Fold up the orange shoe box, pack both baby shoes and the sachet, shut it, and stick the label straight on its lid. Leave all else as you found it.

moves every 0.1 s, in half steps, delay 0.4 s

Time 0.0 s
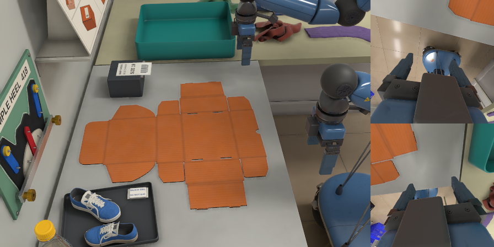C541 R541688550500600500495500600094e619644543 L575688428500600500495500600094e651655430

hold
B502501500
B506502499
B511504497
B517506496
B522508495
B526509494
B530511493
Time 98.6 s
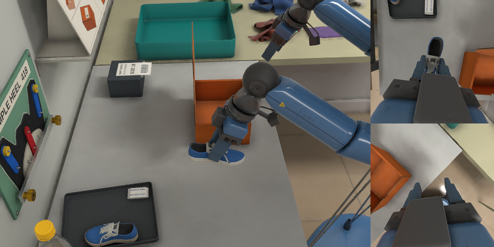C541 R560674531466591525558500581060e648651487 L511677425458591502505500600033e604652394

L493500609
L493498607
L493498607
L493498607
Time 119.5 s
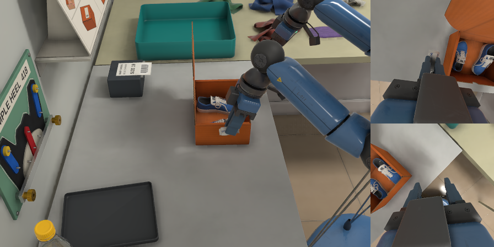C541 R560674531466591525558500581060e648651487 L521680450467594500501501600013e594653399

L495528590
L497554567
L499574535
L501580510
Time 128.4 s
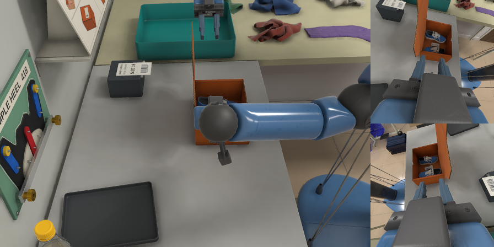C541 R512662537499557418400501501035e587628558 L510661443502557582600499498035e585638416

hold
hold
R471500501 L473500501
R444502498 L445502504501500502500
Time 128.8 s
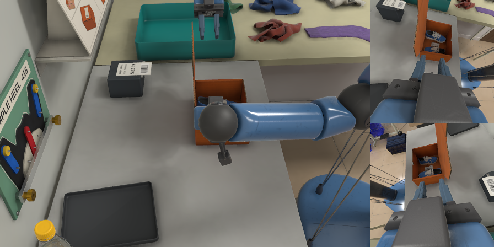C541 R512662537499557418400501501035e587628558 L510662443502558582600499498035e585638416

R439510487 L440510514
R447520472 L451522527
R469526461501500502500 L473528538
R492530454 L493528545
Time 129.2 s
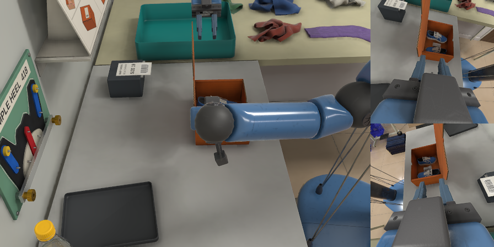C541 R508661537499557418400501501035e585626559 L506661443502557582600499498035e583636416

R501528458 L503526543
R503522466 L505522534
R502514483 L501512518
R498506494
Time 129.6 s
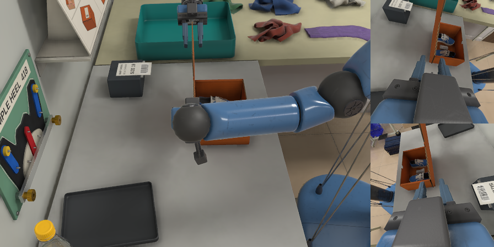C541 R498667530500557418400501501035e574612558 L497667449502557582600499498035e575630417

hold
R500498500500500500494 L501500498500498500494
hold
hold
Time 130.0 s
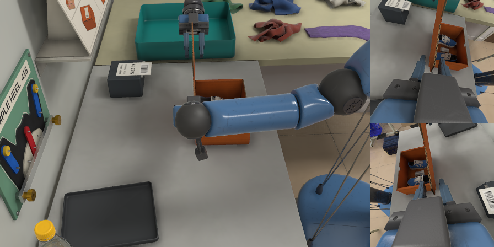C541 R499671525499557418400500501035e574614555 L498670455502557582600500498035e576631420

L501498502500500500494
R500500500500500500494
L500500500500502500494
R500498500500500500494
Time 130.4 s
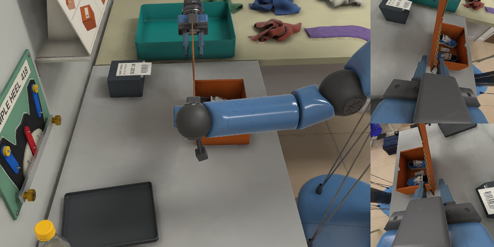C541 R499671524499557418400500501030e573614555 L498671455501557582600500499029e576631420

L502498499500500500494
R502500499500500500494 L502498499
L500500500500500500497
R500500500500500500496 L500500500
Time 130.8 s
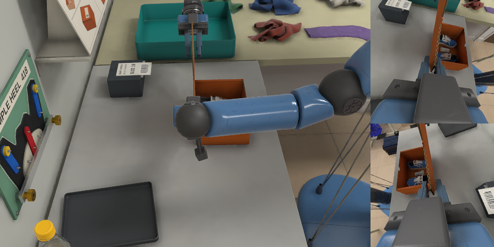C541 R499671524499557418400500501018e573614555 L498671455502557582600500498017e576631420

L500500500500500500497
R500498500500500500497
hold
R500500500500502500500 L500500500500498500504
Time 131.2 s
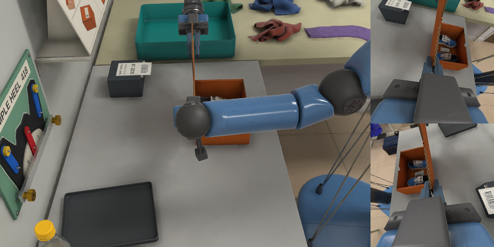C541 R499671524499557418400500501007e574614555 L498671455502557582600500498007e576631420

R504500501500512500504 L504500501500488500500
R508500500500524500500 L508500500500476500500
R514500498501530502500 L515500500500470500500
R516500498500534500500 L515500500501466502500
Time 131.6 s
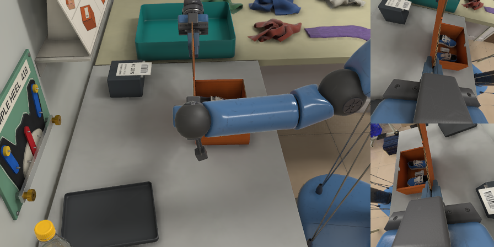C541 R499671524499557418400501501006e574614555 L498671455502557582600499498006e576631420

R514500496500536500500 L513500503501464502500
R513500495500536500500 L513500503500464500500
R513500495500536500500 L512500505500464500500
R513500493500536500500 L512500507500464500500
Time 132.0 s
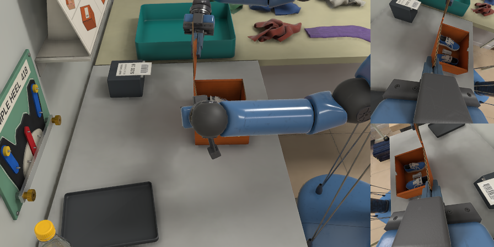C541 R501671524484557420402500519006e585627552 L500671455487558581599500516006e584638421

R512500491501536502500 L512500507501464502500
R512500491501536502500 L513502509501464502500
R512500491501536502500 L513500509501464502500
R510500489500534500500 L511502510498464501500
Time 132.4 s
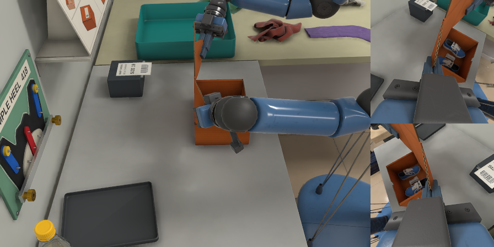C541 R503671524463557427411500545006e601640548 L502671456465557574590500543006e600646424

R510502489500534500500 L509502512498466501500
R508502490501536502500 L509502512501466502500
R509502487499536502500 L509502512501464502500
R507502488499534502500 L509502512501464502500
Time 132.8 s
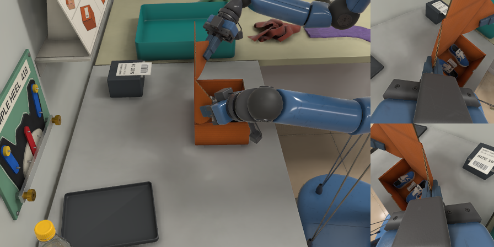C541 R506671522444557440427499568006e615647543 L505671457445557562575501566006e614651428

R507502488501534502500 L507502513501466502500
R507502486501536502500 L507502513501466502500
R507502486499536502500 L505502513502466501500
R505502486499534502500 L505504513502466501500
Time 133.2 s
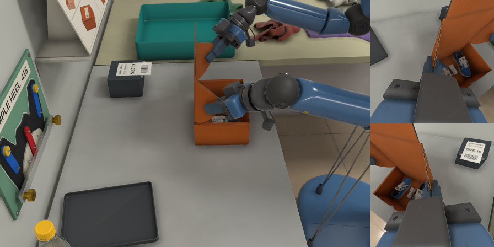C541 R508671520429556457448499585006e627651539 L507671460430556544554501584006e626652430

R503502487498534501500 L504502514502466501500
R503502487498534501500 L504504514502464501500
R502502485499534502500 L504504514502464501500
R502502485497534503500 L502504514501466504500
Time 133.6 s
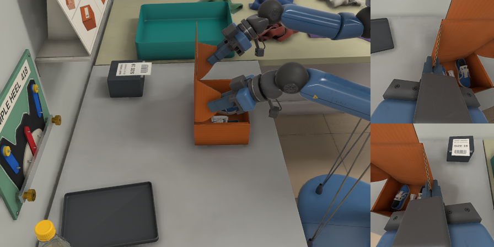C541 R510671517419554478473499596006e635652536 L509671462420554525530501595006e632653430

R504504491496528509500 L504506509503474510500
R509510496499514521500 L509510504503486520500
R516514500501502529500 L516514498501496529500
R519514501500500531500 L518516497500500531500
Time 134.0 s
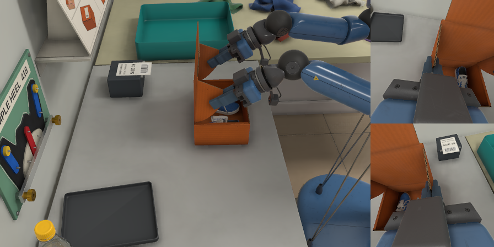C541 R510671514415552500499500600006e637652535 L510671465415552503503500600006e632653431

R517514502500498531500 L516516498498502532500
R513516503504494532500 L514518496497506530500
R511516503505492528500 L511518495496508526500
R509512504504492522500 L509514496497508521500
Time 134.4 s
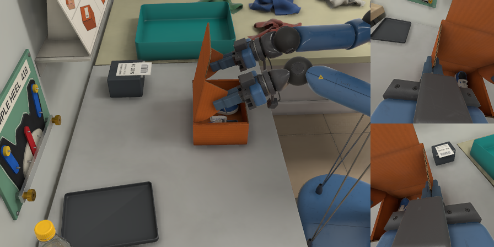C541 R513673513407537507508502600006e641653535 L512673466407537495494498600006e635653429

R507510504503494518500 L507510496496506518500
R507510502502496516500 L505510497498504515500
R504506499503498510500 L504506499499502511500
hold
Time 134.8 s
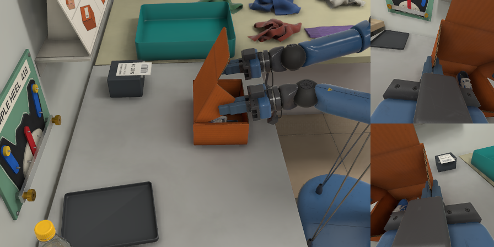C541 R516677514401516503503501600006e648653537 L515677466401516500500499600006e640652426

R500498500500500500500
R500498500
hold
L500500500500500500514
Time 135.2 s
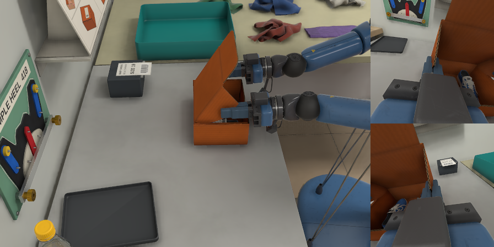C541 R517678514400507500500499600006e648653538 L516678465400507503503501600006e641652425

hold
hold
hold
L504498499498502501500
L531496494488510495500
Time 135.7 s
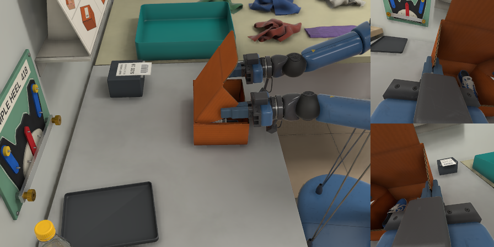C541 R517678514400507500500499600006e648653538 L516678465400507503503501600006e641652425

L559490487479516489500
L557482489479518489500
L536472497481516492500
L523468500481516492500
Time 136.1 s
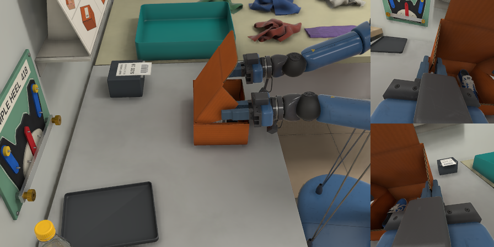C541 R517678514400507500500499600006e648653538 L517678465400507504505503600020e642652425

L515468502483514492500
L507466504484512494500
L503464505484514494500
L503460505483514492524
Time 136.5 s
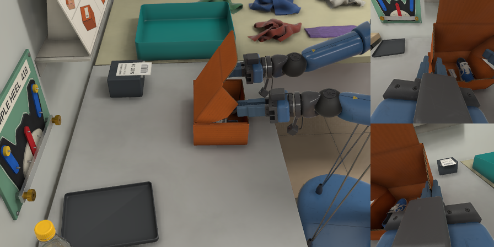C541 R517678514400507500500499600006e648653538 L528674463403517515518517597020e654650419

L504448507481516491500
L504440509479520491500
L507432511477522490500
L507428513474522488500
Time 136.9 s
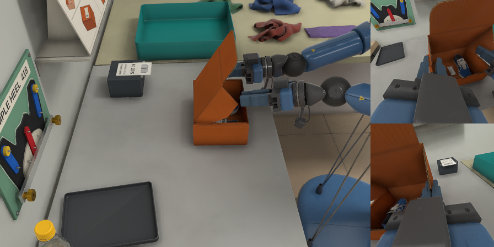C541 R517678514400507500500499600006e648653538 L529666464406524522529527592020e658649419

L507426513472524489500
L507426511472524487500
L505432511474524486500
L500442515474522486500
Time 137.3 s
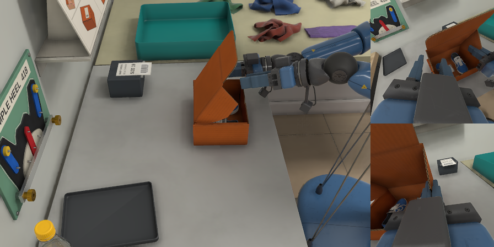C541 R517678514400507500500499600006e648653538 L531652466412536531544539581044e657649421

L492456523472522489500
L486470533472524489500
L479482539474524486500
L476490542474522486500
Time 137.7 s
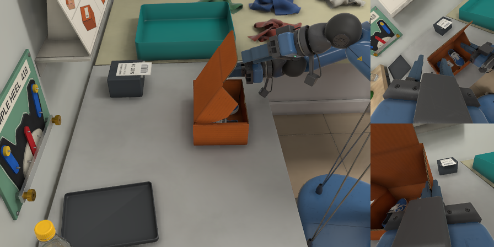C541 R517678514400507500500499600006e648653538 L532637468422550537561549562044e644652427

L474494544474522486500
L472496544474522486500
L472498543472522489500
L475500540472522489500
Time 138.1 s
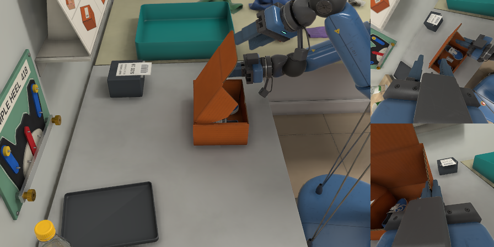C541 R517678514400507500500499600006e649653538 L529631476434565538575553540044e621652434

L475506538476520488500
L475514538479518489500
L467540542488512495500
L462564543496504499500
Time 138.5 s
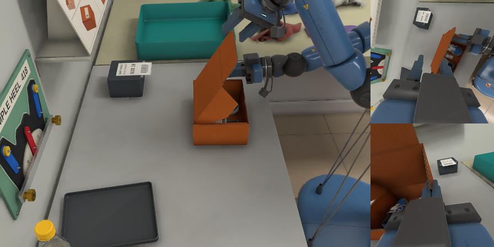C541 R517678514400507500500499600006e649653538 L523630485447578533584552515044e603646444

L476550527
L492518508
hold
hold
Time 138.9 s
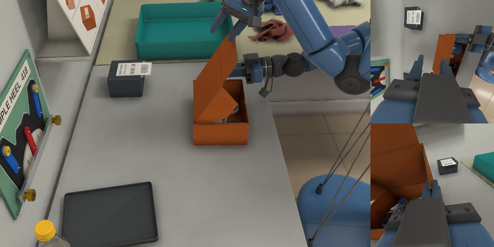C541 R517678514400507500500499600006e649653538 L516637494455585528588547499044e594641451

L508504498502500499500
L515510496
L524520498501500489500
L531532500501500479500
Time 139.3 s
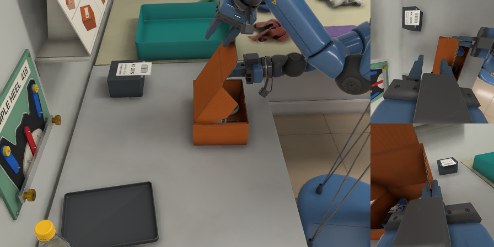C541 R517678514400507500500499600006e648653538 L514641497455585528588547499044e595641451

L529542499500500475500
L522550498500502475500
L510552499498502478500
L502550501498500478500
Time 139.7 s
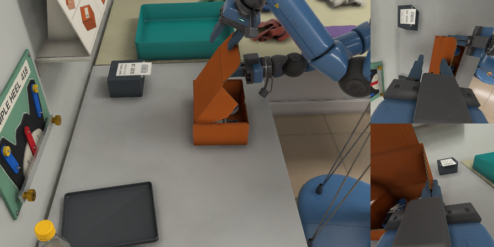C541 R517678514400507500500499600006e648653538 L518644496459587529591542499043e597642450

L492548500500500477500
L484546500500500477500
L477542500500500477500
L475536500498500478500
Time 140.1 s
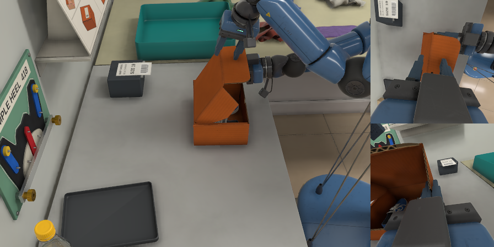C541 R517678514400506500500499600006e649653538 L521652496473592528596528498044e596642449

L482522501
L492508500
hold
L498502499500500500493
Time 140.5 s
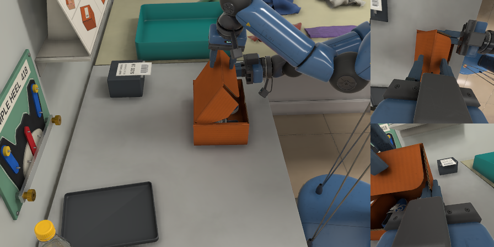C541 R517678514400507500500499600006e648653538 L517662496492596528600509498044e590639450

L498502501
hold
hold
L500500500501500502497
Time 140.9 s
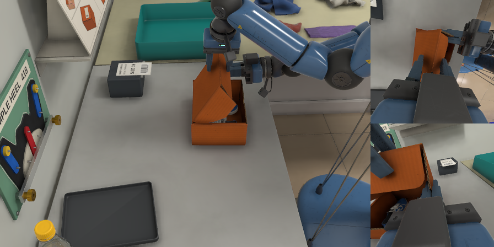C541 R516678514400507500500499600006e648653538 L516664496495596528600505498044e587637450

hold
hold
R500500500500500500514
hold
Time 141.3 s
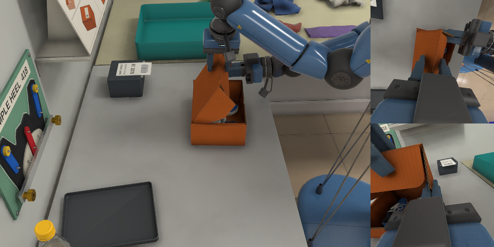C541 R517678514400507500500499600006e648653538 L516664496495596528600505498036e586637450

hold
hold
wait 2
R504500501
R525498502
